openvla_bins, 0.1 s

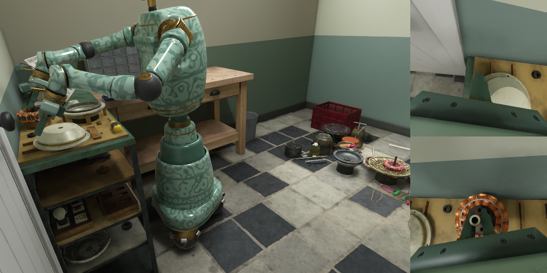R -776 -143 1115, -35 94 -1, -73 -27 63, 14. L -567 -16 856, -48 87 12, -45 -36 82, 0. Base. Camera 1237, -5 -91 -42

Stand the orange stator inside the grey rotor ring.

129 126 127 128 128 128 1 128 128 128 128 128 128 0 128 128 128
